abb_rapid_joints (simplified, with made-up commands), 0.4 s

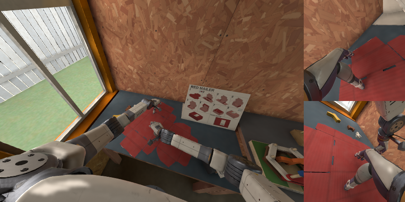R joints 42 13 -87 82 8 -39 50, 485 114 24, 13 12 -98, 72 67 17, 96, tips 15 -13 123, 21 106 124, 4 106 125, -13 107 122, -28 104 102. L joints 42 12 -42 42 34 -28 2, 728 150 24, 17 -5 -98, -94 28 -18, 96, tips 15 13 123, 21 -106 124, 4 -106 125, -13 -107 122, -28 -104 102. Torso joints 835. Camera 126 23 748, 67 20 -72, 28 -96 0
T_ROB_R: MoveAbsJ [41.5,13.1,-86.6,82.0,8.4,-39.3,50.3], v10, fine, tool0;
T_ROB_R: g_MoveTo 96.0;
T_ROB_R: Set_thumb [14.5,-12.6,122.8];
T_ROB_R: Set_index [21.1,105.7,124.2];
T_ROB_R: Set_middle [4.0,106.4,125.3];
T_ROB_R: Set_ring [-12.5,106.7,121.6];
T_ROB_R: Set_little [-28.1,104.4,102.2];
T_ROB_L: MoveAbsJ [42.4,11.8,-41.8,42.1,34.1,-27.5,1.7], v10, fine, tool0;
T_ROB_L: g_MoveTo 96.0;
T_ROB_L: Set_thumb [14.8,12.6,122.9];
T_ROB_L: Set_index [21.1,-105.7,124.2];
T_ROB_L: Set_middle [4.0,-106.2,125.3];
T_ROB_L: Set_ring [-12.6,-106.9,121.5];
T_ROB_L: Set_little [-28.2,-104.4,102.2];
Set_torso [835.2];

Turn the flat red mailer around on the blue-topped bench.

T_ROB_R: MoveAbsJ [40.8,13.1,-86.5,82.6,7.3,-39.8,50.7], v10, fine, tool0;
T_ROB_R: Set_thumb [14.9,-12.0,123.1];
T_ROB_R: Set_ring [-12.6,106.7,121.6];
T_ROB_L: MoveAbsJ [41.1,12.8,-41.5,44.2,33.2,-27.9,2.6], v30, fine, tool0;
T_ROB_L: Set_thumb [15.0,12.0,123.1];
